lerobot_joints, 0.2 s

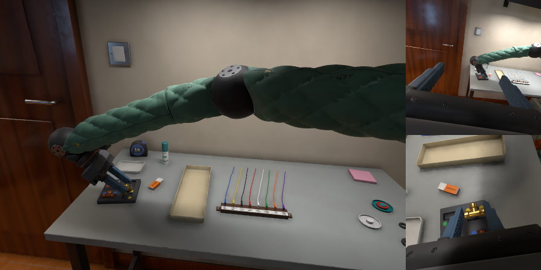R joints 86 -2 -117 45 -82 112 169, 890 -4 51, -40 -58 -71, -83 56 1, 39. L joints 2 48 32 117 111 -62 139, 646 532 394, 67 -74 -7, -74 -67 -6, 110. Torso joints 669. Camera 268 198 495, 71 -59 -40, -63 -78 3
{"right_j1.pos": 85.8, "right_j2.pos": -1.8, "right_j3.pos": -116.9, "right_j4.pos": 45.2, "right_j5.pos": -81.9, "right_j6.pos": 111.9, "right_j7.pos": 168.7, "right_grip.pos": 36, "left_j1.pos": 2.0, "left_j2.pos": 48.3, "left_j3.pos": 31.8, "left_j4.pos": 116.7, "left_j5.pos": 110.8, "left_j6.pos": -62.2, "left_j7.pos": 139.3, "left_grip.pos": 100, "t1.pos": 668.8}

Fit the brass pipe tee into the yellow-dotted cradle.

{"right_j1.pos": 85.6, "right_j2.pos": -2.0, "right_j3.pos": -117.0, "right_j4.pos": 44.8, "right_j5.pos": -82.0, "right_j6.pos": 111.8, "right_j7.pos": 168.5, "right_grip.pos": 27, "left_j1.pos": 2.0, "left_j2.pos": 48.3, "left_j3.pos": 31.8, "left_j4.pos": 116.6, "left_j5.pos": 110.8, "left_j6.pos": -62.2, "left_j7.pos": 139.3, "left_grip.pos": 100, "t1.pos": 668.7}
